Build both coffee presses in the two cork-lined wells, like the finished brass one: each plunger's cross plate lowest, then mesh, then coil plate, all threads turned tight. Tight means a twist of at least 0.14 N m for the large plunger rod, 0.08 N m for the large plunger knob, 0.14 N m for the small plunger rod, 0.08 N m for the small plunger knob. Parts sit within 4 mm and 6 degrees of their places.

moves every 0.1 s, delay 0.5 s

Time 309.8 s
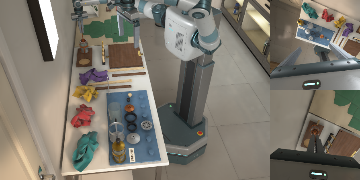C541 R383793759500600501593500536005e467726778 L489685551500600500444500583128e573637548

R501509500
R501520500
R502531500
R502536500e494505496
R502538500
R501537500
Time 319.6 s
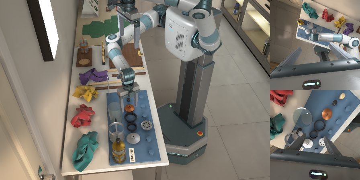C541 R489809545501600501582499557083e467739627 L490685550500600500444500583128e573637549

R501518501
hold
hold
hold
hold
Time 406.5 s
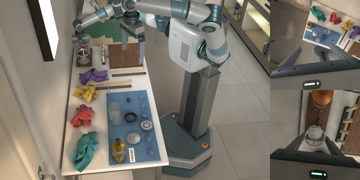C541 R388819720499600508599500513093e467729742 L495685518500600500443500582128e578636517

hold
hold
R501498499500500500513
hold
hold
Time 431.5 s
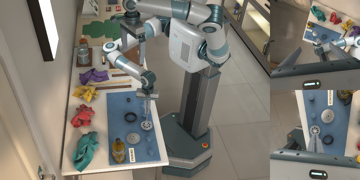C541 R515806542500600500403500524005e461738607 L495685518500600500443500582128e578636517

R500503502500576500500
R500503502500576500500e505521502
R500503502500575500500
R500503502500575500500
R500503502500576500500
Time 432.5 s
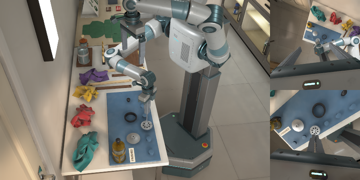C541 R515807542500600500572500569005e463751608 L495685518500600500443500582128e578636517

R501503502500575500500
R501503501500575500500
R501503501500573499500
R500503501500572499500
R500503502500570499500e507515502
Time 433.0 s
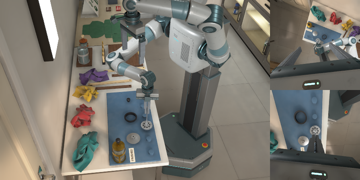C541 R515807542500600500599500484005e466757608 L495685518500600500443500582128e578636517

R501503502500569499500
R501503502500556500500
R501503501500536500500
hold
hold
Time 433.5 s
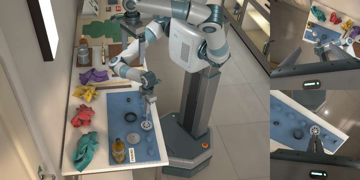C541 R515807542500600500540500408005e470766608 L495685518500600500443500582128e578636517

hold
hold
R501501502500501500513e497497502
R501500501500497500500e491487501
R501497501500478500500e477461501
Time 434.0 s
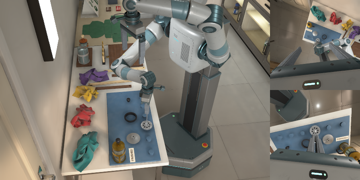C541 R515807542500600500474500403005e473770608 L495685518500600500443500582128e578636517

R501496501500456500500e467433499
R500497502500439500500e469430499
R499498502500431499500
R500499502500428499500
R500499501500428499500
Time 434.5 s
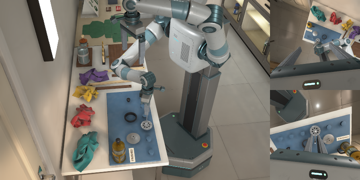C541 R515807542500600500474500403018e470767608 L495685518500600500443500582128e578636517

R500499501500427500500
R500499502500427500500
R500499501500427500500
R500499502500427500500
R500499501500427500500
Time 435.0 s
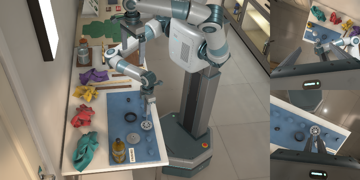C541 R515807542500600500554500416018e462747608 L495685518500600500443500582128e578636517

R500499501500427500500
R501499501500427499500
R501499501500427500500
R500499501500427500500
R501499501500427500500
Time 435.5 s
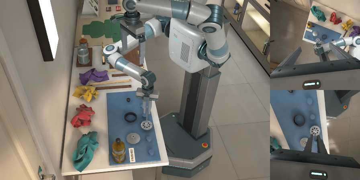C541 R515807542500600500599500489018e461742607 L495685518500600500443500582128e578636517

R500499501500427500500
R500499501500427500500
R500499501500427500500
R500499502500427500500
R501499502500427500500
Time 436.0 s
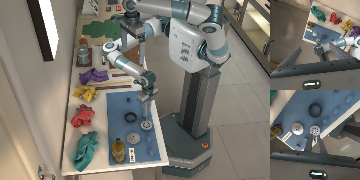C541 R515807542500600500563500577018e461737607 L495685518500600500443500582128e578636517

R501499501500427500500
R501499501500427500500
R500499501500426500500
R500499501500426500500
R500499501500430500500
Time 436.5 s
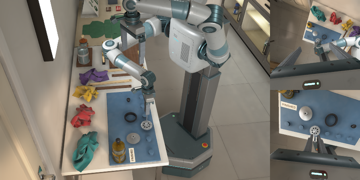C541 R515807542500600500470500595018e460733606 L495685518500600500443500582128e578636517

R500499501500449500500
hold
hold
R501499501500496500482
hold
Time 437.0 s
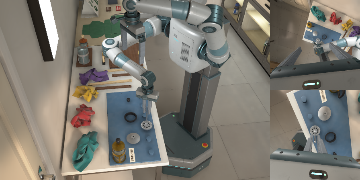C541 R515807542500600500403500526018e460730606 L495685518500600500443500582128e578636517

hold
hold
R501500502
R501501502
R500503502500504500500
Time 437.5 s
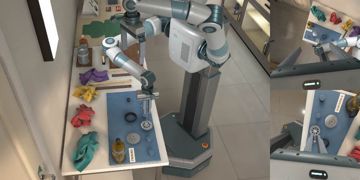C541 R515807542500600500402500482017e460729606 L495685518500600500443500582128e578636517

R500503501500523500500
R500503501500545500500
R500504501500563500500
R500504501500572500500
R500504502500575500500
R500504502500576500500
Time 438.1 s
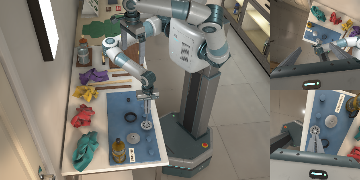C541 R515807542500600500402500481005e460729606 L495685518500600500443500582128e578636517

R500504502500576500500
R500504502500576500500
R500504502500576500500
R500504501500576500500
R500504501500576500500
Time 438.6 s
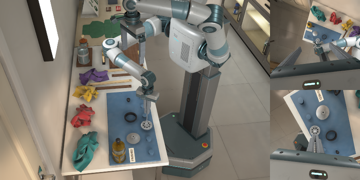C541 R515807542500600500416500554005e460731606 L495685518500600500443500582128e578636517

R500504502500576500500
R500504502500576500500
R500504502500576500500
R500504502500576500500
R500504502500576500500
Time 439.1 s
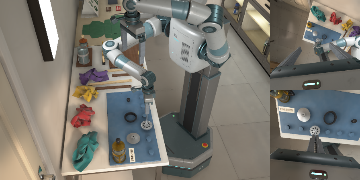C541 R515807542500600500512500599005e461736606 L495685518500600500443500582128e578636517

R500504502500576500500
R500504502500576500500
R500504502500576500500
R500504502500576500500
R500504501500576500500
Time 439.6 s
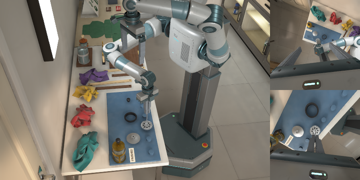C541 R515807542500600500586500550005e461739607 L495685518500600500443500582128e578636517

R500504501500576500500
R500504501500576500500
R500504502500576500500
R500504502500576500500
R500504502500572500500
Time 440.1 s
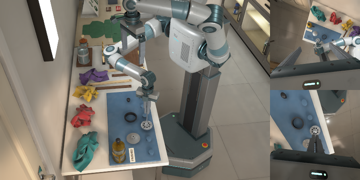C541 R515807542500600500588500452005e462745608 L495685518500600500443500582128e578636517

R500504501500553500500
R500504501500531499500
hold
R501504502500505500500
hold
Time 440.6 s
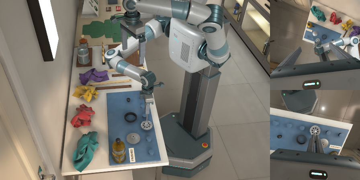C541 R515807542500600500505500400005e464752608 L495685518500600500443500582128e578636517

hold
hold
R500501501500500499513e498497501
R500500501500496499500e495487500
R500497501500479500500e492477499
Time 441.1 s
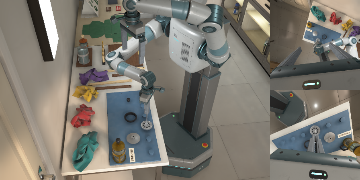C541 R515807542500600500459500409005e465755608 L495685518500600500443500582128e578636517

R500496501500458500500
R501497502500441500500
R501499502500433500500
R500499501500430500500
R500499501500430500500
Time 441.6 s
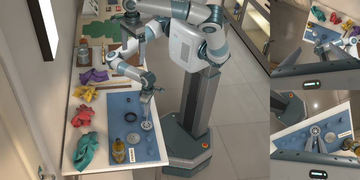C541 R515807542500600500461500408018e464752608 L495685518500600500443500582128e578636517

R500499501500429500500
R500499501500429500500
R501499501500429499500
R500499501500430499500
R500499501500430499500
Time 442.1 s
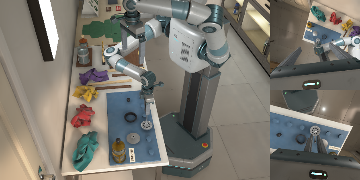C541 R515807542500600500539500408018e462745607 L495685518500600500443500582128e578636517

R500499501500429500500
R500499501500429500500
R501499502500429500500
R501499501500429500500
R501499501500429500500
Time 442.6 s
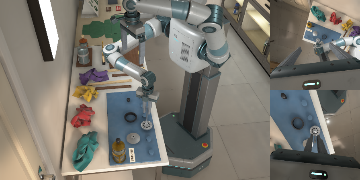C541 R515807542500600500598500479018e461740607 L495685518500600500443500582128e578636517

R500499501500429500500
R501499501500429499500
R500499502500429499500
R500499502500430500500
R500499501500430500500
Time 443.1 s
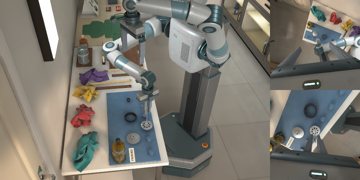C541 R515807542500600500579500561018e461736606 L495685518500600500443500582128e578636517

R501499501500429500500
R501499501500429500500
R500500501500429500500
R500500501500429500500
R500499501500429500500
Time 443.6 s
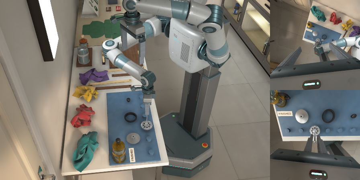C541 R515807542500600500485500599018e460732606 L495685518500600500443500582128e578636517

R501499501500429500500
R501499501500433500500
R501499502500451500500
R500499501500472500500
hold
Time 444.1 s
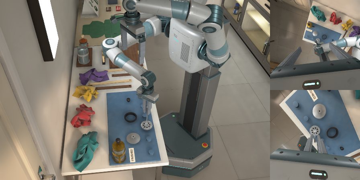C541 R515807542500600500415500553018e460730606 L495685518500600500443500582128e578636517

R500499501500496500482
R501499501500499500500
hold
hold
hold
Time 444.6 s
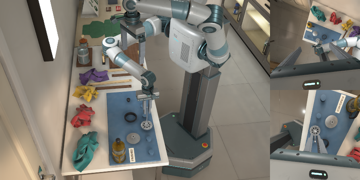C541 R515807542500600500403500476018e460728606 L495685518500600500443500582128e578636517

R500501501
R500503501500504500500
R500503501500523500500
R500503502500545500500
R500503502500563500500
R500503502500571500500
R500503501500575500500
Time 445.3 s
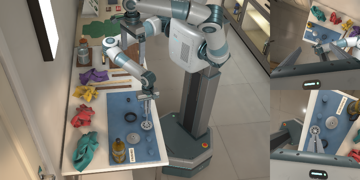C541 R515807542500600500404500473005e460728605 L495685518500600500443500582128e578636517

R500503501500576500500
R500503501500576500500
R500503502500576500500
R500503502500576500500
R500503502500576500500
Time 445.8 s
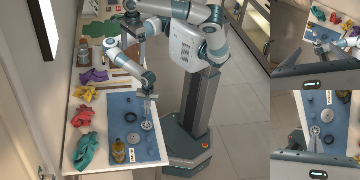C541 R515807542500600500407500537005e460730606 L495685518500600500443500582128e578636517

R500503502500576500500
R500503502500576500500
R500503502500576500500
R500504502500576500500
R500504502500576500500
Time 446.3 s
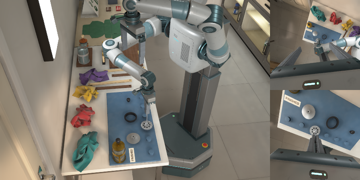C541 R515807542500600500474500596005e460733606 L495685518500600500443500582128e578636517

R500504502500576500500
R500504502500576500500
R500504502500576500500
R500504502501576500500
R500504502500576500500
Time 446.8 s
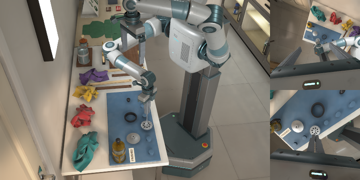C541 R515807542500600500569500573005e460737607 L495685518500600500443500582128e578636517

R500504502500576500500
R500504502500576500500e503515502
R500504502500576499500
R500504502500576500500
R500504502500576500500
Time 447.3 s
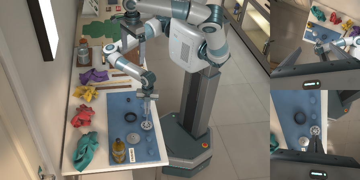C541 R515807542500600500598500479005e461742607 L495685518500600500443500582128e578636517

R500504501500573500500
R500504501500554500500
hold
R500504502500513500500
hold
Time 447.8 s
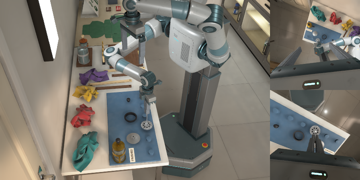C541 R515807542500600500533500406005e462747608 L495685518500600500443500582128e578636517

hold
hold
R500501501500500500513
R500500501500497500500
R500497501500478500500
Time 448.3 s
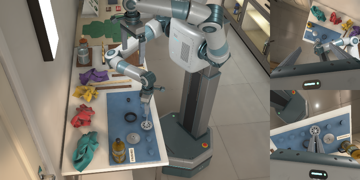C541 R515807542500600500468500405005e464751608 L495685518500600500443500582128e578636517

R501496501500455500500
R501497502500437500500
R501499502500429500500
R500499501500426500500
R500499501500425499500
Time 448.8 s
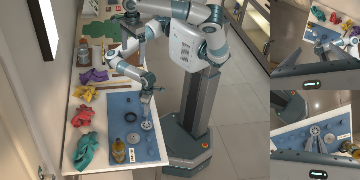C541 R515808542500600500468500405018e464752608 L495685518500600500443500582128e578636517

R500499501500425499500
R500499501500425500500
R501499501500425500500
R501499501500425500500
R501499502500425500500
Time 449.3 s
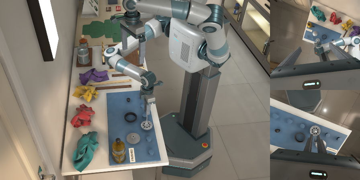C541 R515807542500600500550500414018e462745607 L495685518500600500443500582128e579636517

R500499501500425499500
R500499501500424500500
R500499501500424499500
R501499501500424500500
R500499502500425500500
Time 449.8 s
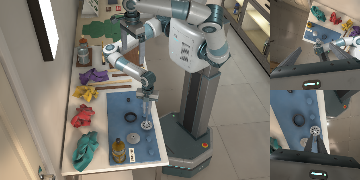C541 R515807542500600500600500498018e461740607 L495685518500600500443500582128e579636517

R500499501500425500500
R500499501500425500500
R500500501500425500500
R501499501500425500500
R501499501500425500500
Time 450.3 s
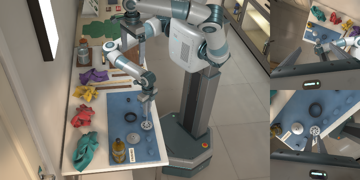C541 R515807542500600500553500585018e461735606 L495685518500600500443500582128e579636517

R501499502500425500500
R500499502500424500500
R500499501500424500500
R500499501500424500500
R501499501500429500500
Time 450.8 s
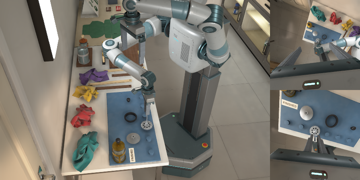C541 R515807542500600500465500594018e460732606 L495685518500600500443500582128e579636517

R501499501500448500500
R501499501500470500500
hold
R500499501500496500482
hold
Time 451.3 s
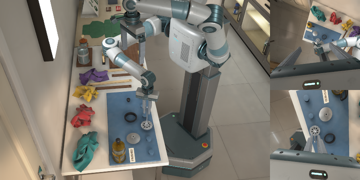C541 R515807542500600500400500508018e460729606 L495685518500600500443500582128e579636517

hold
hold
hold
R500501502
R500503502500504500500
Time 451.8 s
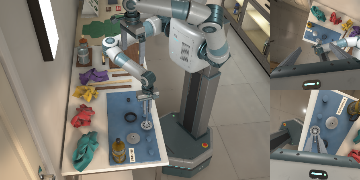C541 R515807542500600500404500472005e460728606 L495685518500600500443500582128e579636517

R500503502500523500500
R500503501500545500500
R500503501500563500500
R500504501500572500500
R500504501500575500500
R500504502500575500500
R500504502500576500500
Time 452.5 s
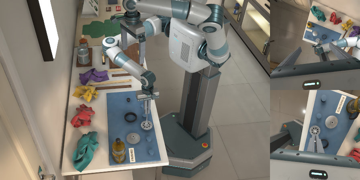C541 R515807542500600500401500483005e460728606 L495685518500600500443500582128e579636517

R500504502500576500500
R500504501500576500500
R500504501500576500500
R500504501500576500500
R500504502500576500500
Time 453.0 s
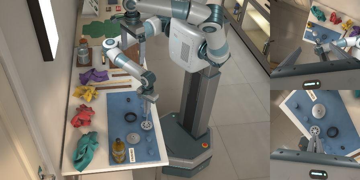C541 R515807542500600500437500577005e460732606 L495685518500600500443500582128e578636517

R500504502500576500500
R500504502500576500500
R500504502500576500500
R500504502500576500500
R500504502500576500500
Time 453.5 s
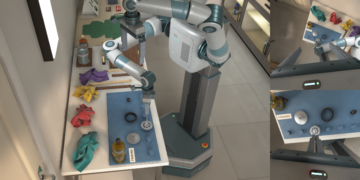C541 R515807542500600500533500594005e461736606 L495685518500600500443500582128e578636517

R500504502500576500500
R500504501500576500500
R501504501500576500500
R501504501500576500500
R500504502500576500500
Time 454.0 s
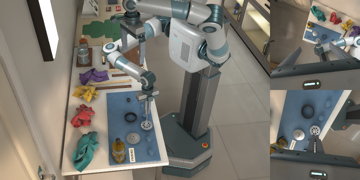C541 R515807542500600500598500521005e461740607 L495685518500600500443500582128e578636517

R500504502500576500500
R500504502500576500500
R500504501500576500500
R500504501500572500500
R500504501500553500500
